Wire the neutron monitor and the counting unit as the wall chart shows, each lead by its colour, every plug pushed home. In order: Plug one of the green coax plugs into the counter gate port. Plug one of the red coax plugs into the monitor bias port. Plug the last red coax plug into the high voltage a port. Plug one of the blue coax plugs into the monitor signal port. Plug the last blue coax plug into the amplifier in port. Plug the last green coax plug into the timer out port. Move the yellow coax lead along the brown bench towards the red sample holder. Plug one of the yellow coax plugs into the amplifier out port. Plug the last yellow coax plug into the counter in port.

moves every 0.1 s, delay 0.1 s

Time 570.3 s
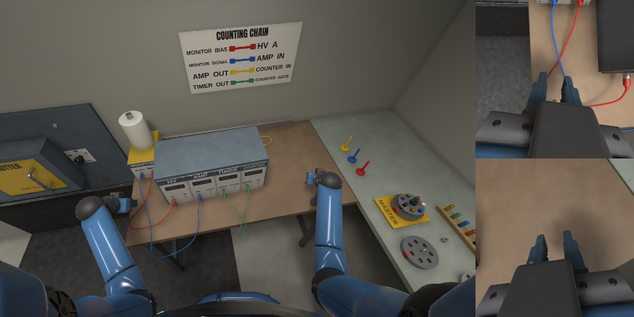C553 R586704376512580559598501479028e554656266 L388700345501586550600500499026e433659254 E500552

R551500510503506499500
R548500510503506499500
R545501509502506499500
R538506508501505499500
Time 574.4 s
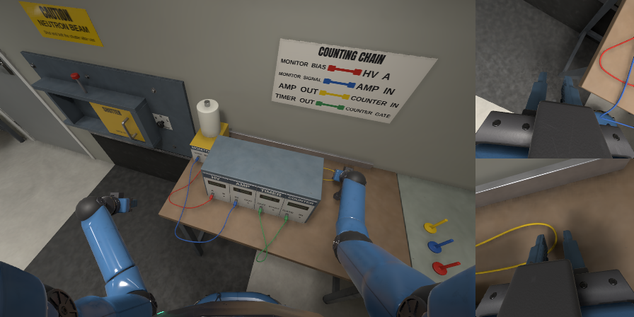C553 R620718388525576560592500462028e570645288 L388700345501586550600500499026e432659253 E500552

R502510508
R500505504
hold
hold
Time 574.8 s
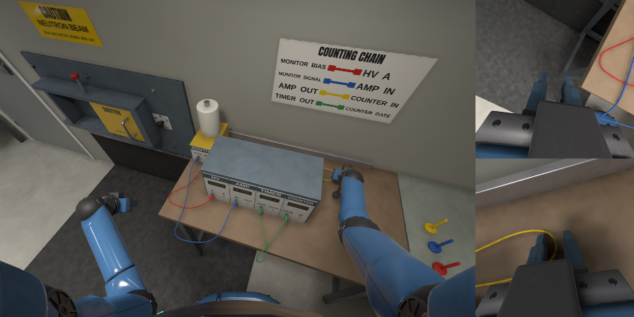C553 R621721391525577559592500461028e572641293 L388700345501586550600500499026e433659254 E500552

R498501501500500500472
hold
hold
hold
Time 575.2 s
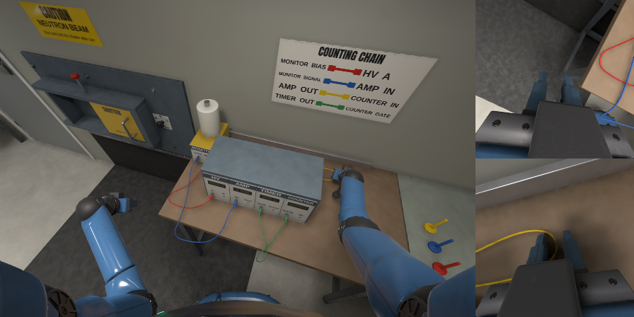C553 R621721391525577559592500461015e572641293 L388700345501586550600500499026e432659253 E500552

hold
hold
hold
hold
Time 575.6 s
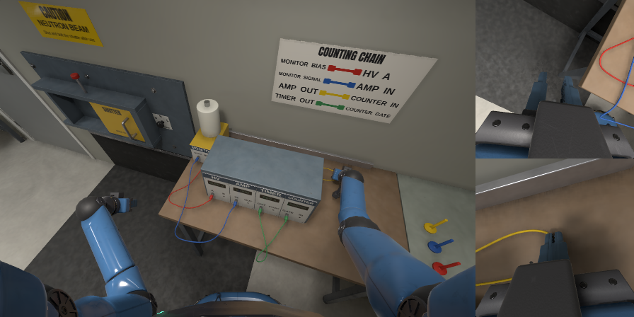C553 R621721391525577559592500461003e572641293 L388700345501586550600500499026e433659254 E500552

hold
hold
R499500500
hold
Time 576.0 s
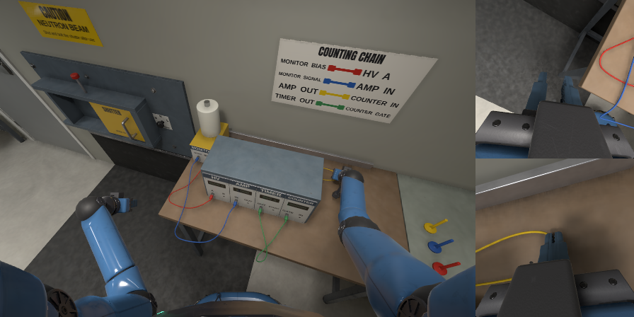C553 R621721390525577559592500461003e572641293 L388700345501586550600500499026e432659253 E500552

hold
hold
hold
hold
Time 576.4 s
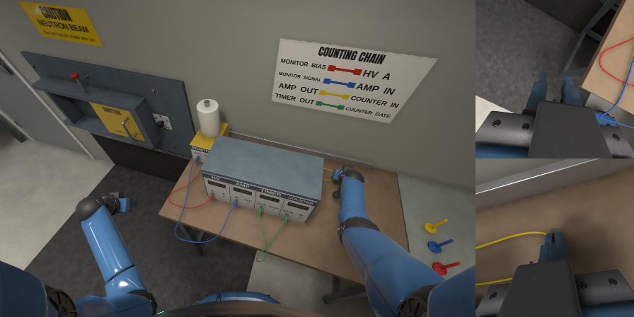C553 R621721390525577559592500461003e572641293 L388700345501586550600500499026e432659254 E500552

R505497498
R513492494499500500500
R520490489498500501500
R526490484497500501500
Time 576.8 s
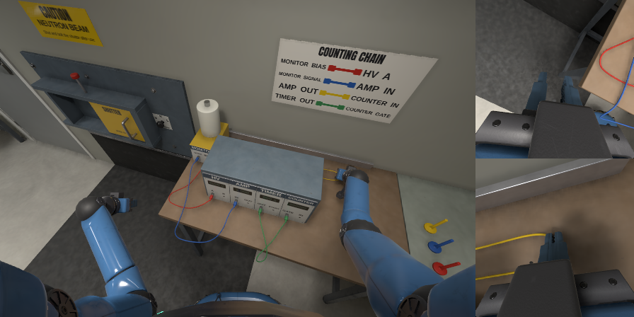C553 R627718388524578558592500461003e574642290 L388700345501586550600500499026e433659253 E500552

R532493478497499501500
R536497475497499501500
R537499473497499501500
R536500472496499500500
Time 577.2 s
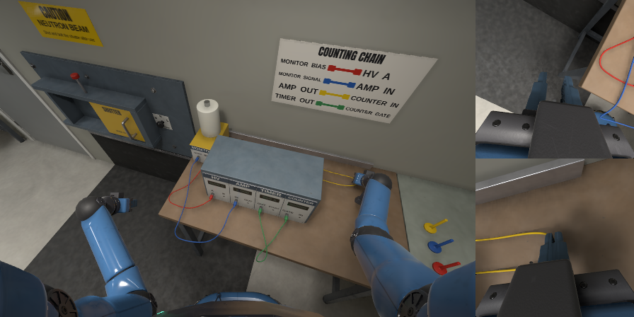C553 R645715375522581554593500463003e581642286 L388700345501586550600500499026e432659254 E500552

R534501469496499500500
R530500466496499501500
R524500462496499501500
R518500459496499501500
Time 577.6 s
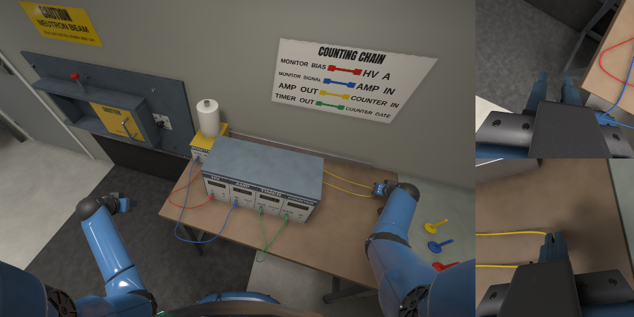C553 R657715359520584550594499465003e587642280 L388700345501586550600500499026e432659253 E500552

R510501455496499501500
R503500454497500501500
R496501454497500501500
R492501454496499501500
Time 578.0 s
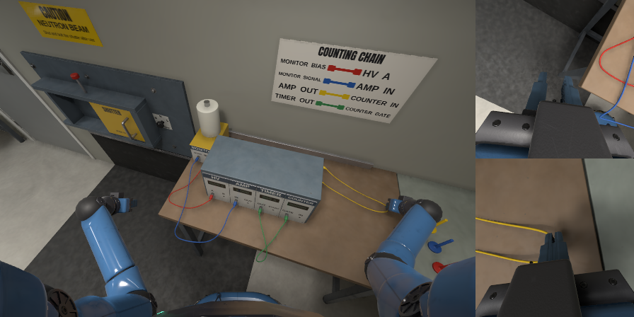C553 R659715340518587547594499465003e582649269 L388700345501586550600500499026e432659254 E500552

R489501454496499501500
R487500455497499501500
R484501456497499502500
R481501457496499502500
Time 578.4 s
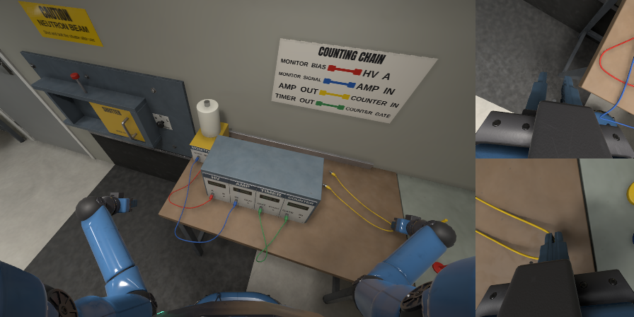C553 R654715320515589543594500467003e573655257 L388700345501586550600500499026e432659254 E500552

R478500459496499501500
R476500460496499501500
R475501462497499501500
R476502465497499501500
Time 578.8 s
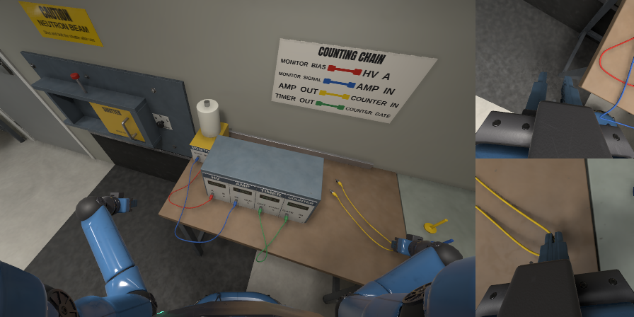C553 R644714301513591538595499468003e560658249 L388700345501586550600500499026e433659254 E500552

R481508473497499501500
R486515481
R492518491
R497516497499500500531
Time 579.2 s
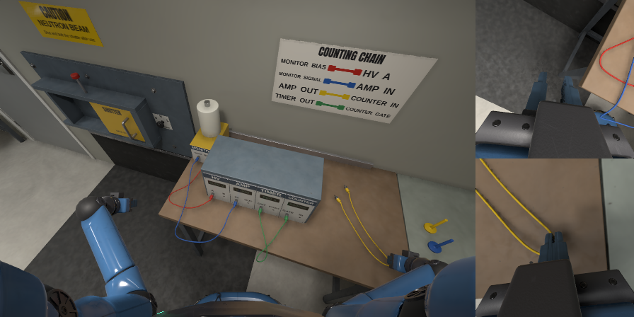C553 R638719292512592536595500469003e553659246 L388700345501586550600500499026e433659254 E500552

R499510500
hold
hold
hold
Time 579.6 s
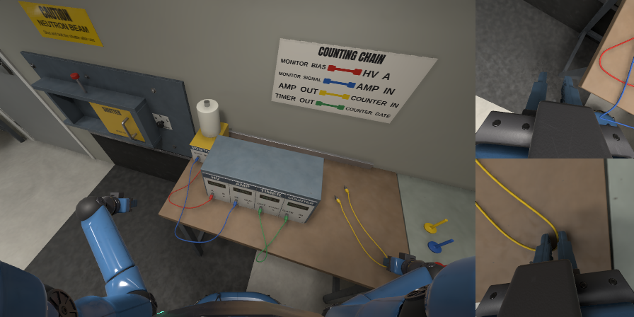C553 R638722292512593536595500469034e553659246 L388700345501586550600500499026e433659254 E500552

hold
R498499501
R498492500
R498483497
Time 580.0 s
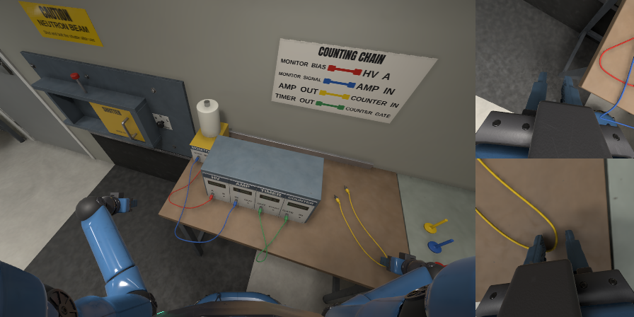C553 R637720292512593536595500469034e553659245 L388700345501586550600500499026e432659254 E500552

R497474495
R496470495
R497473495
R498479496
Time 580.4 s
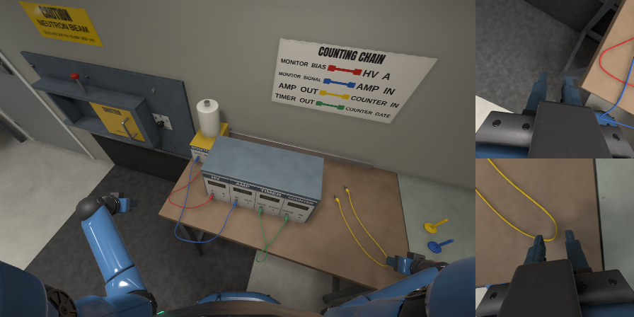C553 R637707289512593536595499469034e552659245 L388700345501586550600500499026e433659254 E500552

R498489499
hold
hold
hold
R499500501
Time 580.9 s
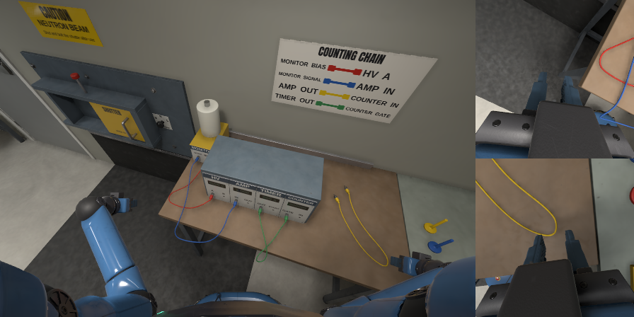C553 R636705288512593536595500469034e551659245 L388700345501586550600500499026e432659254 E500552

R499499501
hold
hold
hold
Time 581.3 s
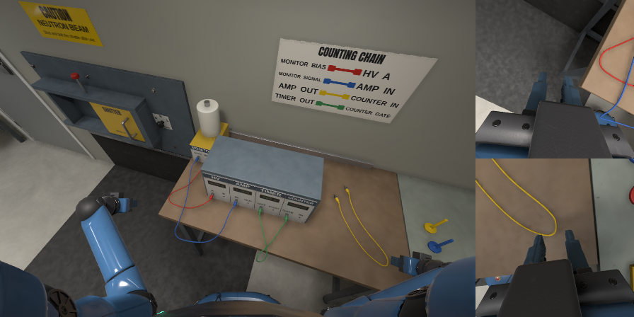C553 R636705288512593536595500469034e551659245 L388700345501586550600500499026e432659254 E500552

R495500512500498500494
R491500523500495500500
R488500531500493500500
R485500537501491500504
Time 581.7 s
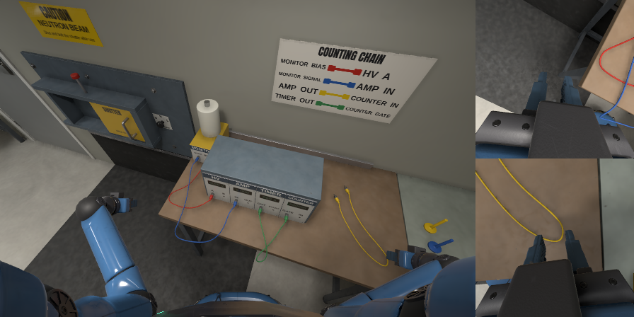C553 R634705297509593536597500476028e553659246 L388700345501586550600500499026e433659254 E500552

R482500542501490500500
R481500545501489500500
R481500547501489500500
R481500548501489500500
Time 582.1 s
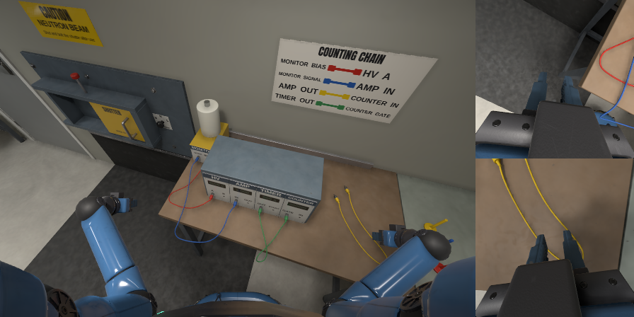C553 R626704316503592539600500492028e556659250 L388700345501586550600500499026e433659254 E500552

R480500548501489500500
R480500547501489500500
R481500547501489500500
R482499545501489500500
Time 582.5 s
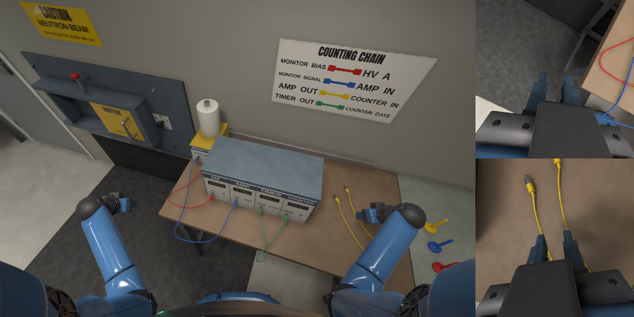C553 R617704339496592539599500510028e562657258 L388700345501586550600500499026e433659254 E500552

R483497540501490500500
R485497535501491501500
R488502527501493501500
R492508520500495500500
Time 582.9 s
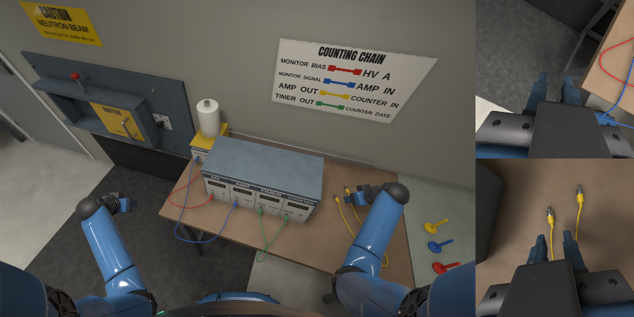C553 R612704351491591540598500522028e566655267 L388700345501586550600500499026e433659253 E500552

R495514511
R497516505
R498511501
R499504501
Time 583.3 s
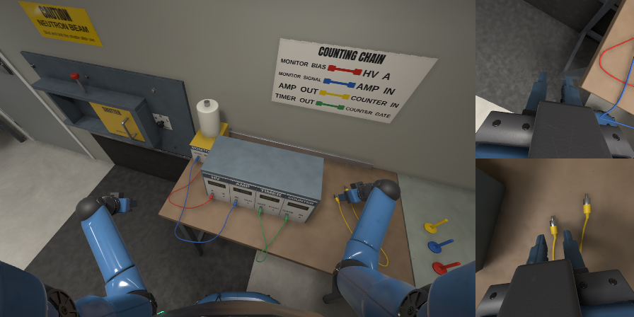C553 R611709354490591539597500524028e566654269 L388700345501586550600500499026e432659253 E500552

hold
hold
R497511503
R496522505500501500500
R496524507
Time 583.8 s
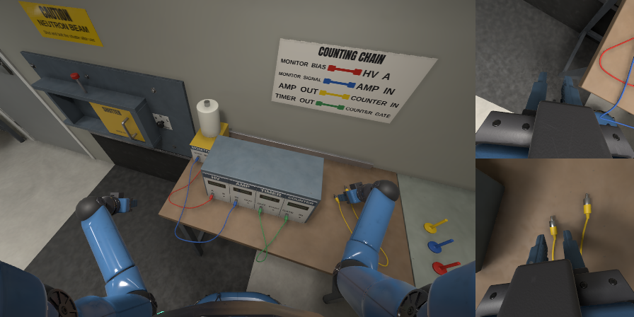C553 R610712355490591539597500524028e566654270 L388700345501586550600500499026e433659254 E500552

R496522508
R497517507
R498512505
R498507503
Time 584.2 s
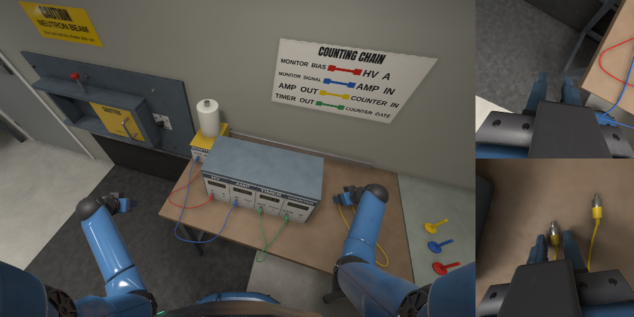C553 R609721358490591539597500523028e567653272 L388700345501586550600500499026e432659253 E500552

hold
hold
R499500501501500500472
R499501501
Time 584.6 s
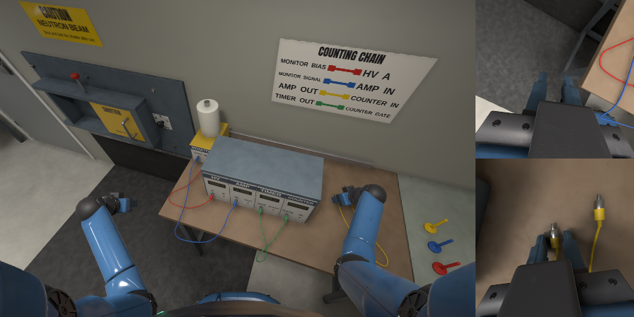C553 R609722358490591540597500523028e567653272 L388700345501586550600500499026e433659254 E500552

hold
hold
hold
hold
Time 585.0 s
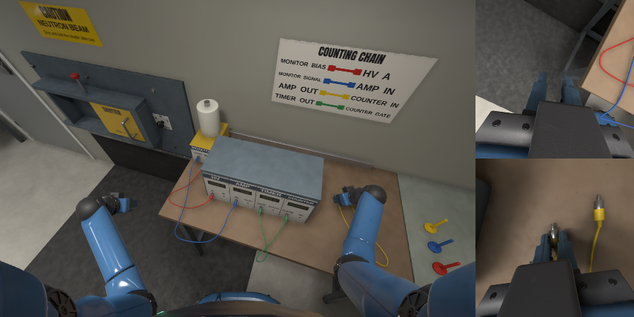C553 R609722358490591540597500523013e567653272 L388700345501586550600500499026e432659254 E500552

hold
hold
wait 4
R498493499499502499500
R496483497499503499500
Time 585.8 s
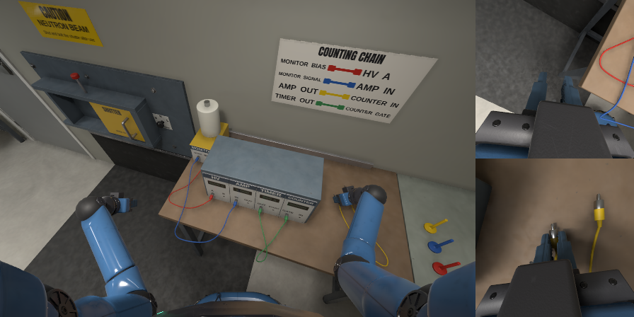C553 R609721358491591540598500522013e567653271 L388700345501586550600500499026e432659253 E500552

R494476493499505500500
R492471487499507500500
R486470478497510501500
R481473470495513501500
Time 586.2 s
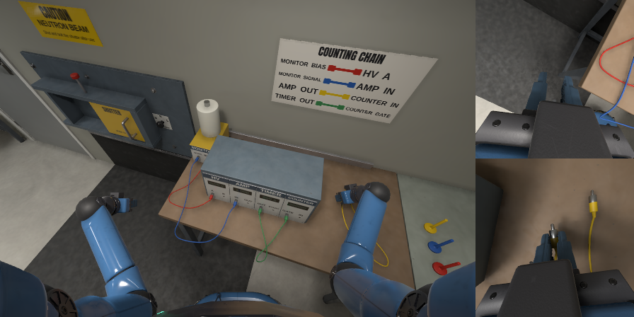C553 R607710353495592539599500513013e561656264 L388700345501586550600500499026e432659253 E500552

R477480463494515501500
R474487459493516501500
R473492457493517501500
R473493457493517501500
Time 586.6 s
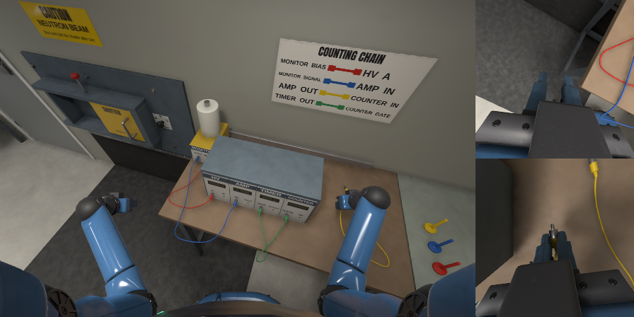C553 R597701336502595532599501490013e551659250 L388700345501586550600500499026e433659254 E500552

R469494459493515501500
R464494462494514501500
R459496470496512501500
R453498479497510500500
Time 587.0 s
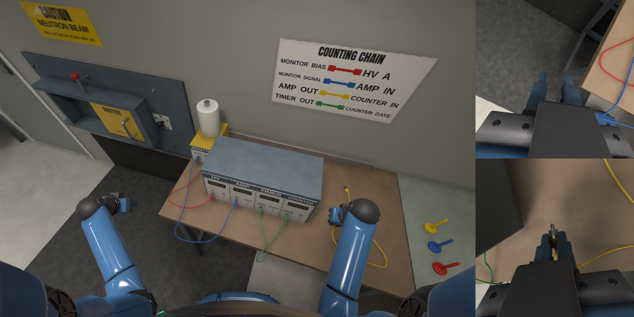C553 R581697317508597522594500465013e543659234 L388700345501586550600500499026e432659254 E500552

R449500491499506500500
R448501501502503500500
R448502508504501499500
R448503511504499499500
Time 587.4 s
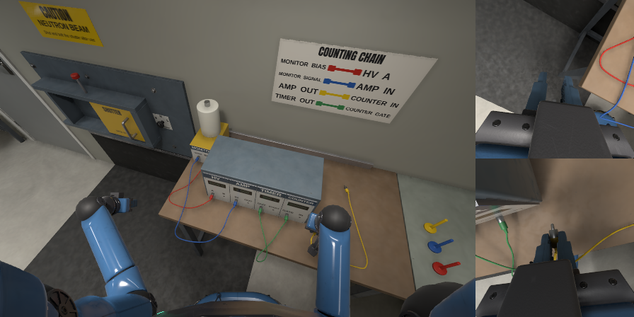C553 R562697315511597522591499459013e547658225 L388700345501586550600500499026e433659254 E500552

R448504514504498499500
R448504516504498499500
R447504516504498499500
R448504516504498499500
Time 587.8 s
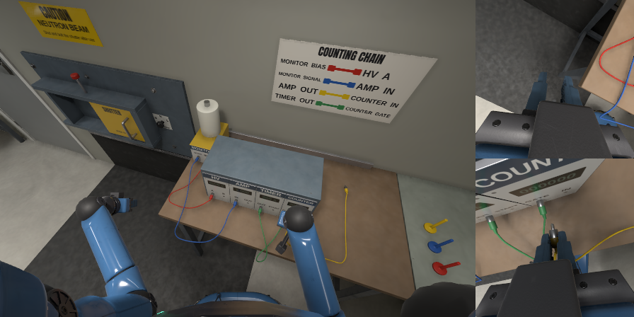C553 R539697320513595529592499461013e552659231 L388700345501586550600500499026e432659254 E500552

R448504517504497499500
R448504517503497500500
R450505517503498500500
R455507517503498499500
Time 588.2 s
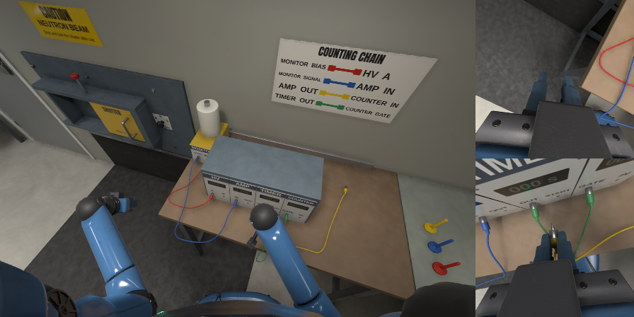C553 R515699328514592535593500464013e548659243 L388700345501586550600500499026e433659254 E500552

R464512517502497499500
R473517516502497500500
R484520513501497500500
R492519510
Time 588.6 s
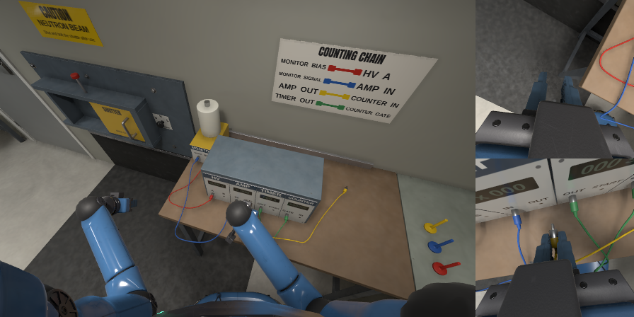C553 R504704334514591538594499467013e542659250 L388700345501586550600500499026e433659253 E500552

R497512506500499501500
hold
hold
hold
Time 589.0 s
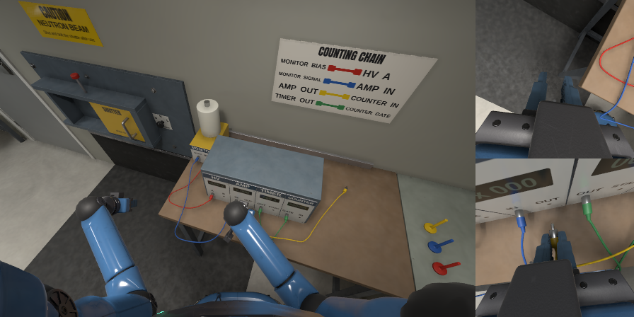C553 R503708336513591539595500468013e541659251 L388700345501586550600500499026e432659253 E500552

R501506507502499499500
R503509512504499498500
R503509513504499498500
R503508512503499499500
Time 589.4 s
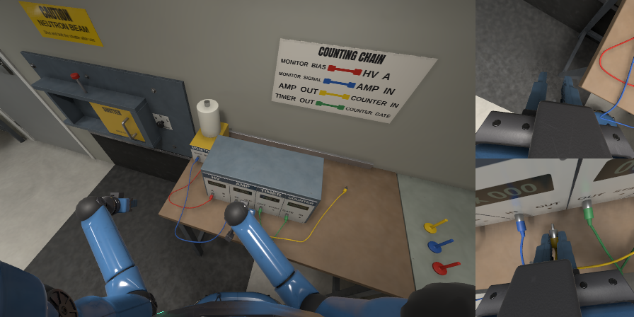C553 R504710339514589543595499469013e541659251 L388700345501586550600500499026e433659254 E500552

R502505510
R501502508501500500500
R500502507
R500502506
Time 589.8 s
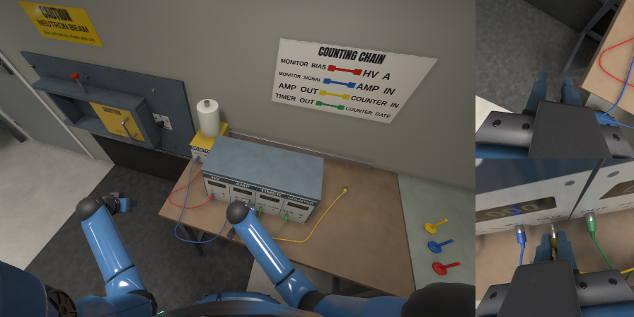C553 R505711343514588545595500470013e541659253 L388700345501586550600500499026e433659254 E500552

R500501506
R501501506
R501501507
R501501508
